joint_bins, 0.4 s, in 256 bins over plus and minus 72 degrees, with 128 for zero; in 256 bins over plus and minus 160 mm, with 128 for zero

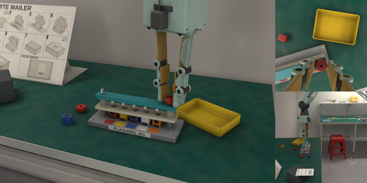R joints 35 49 90 0 41 170, 737 -495 112, 0 0 -100, -41 -91 0, 35. Torso joints 157. Camera 109 -652 416, 84 33 -42, 36 -93 -1

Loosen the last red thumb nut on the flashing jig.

128 128 128 128 128 74 37 128
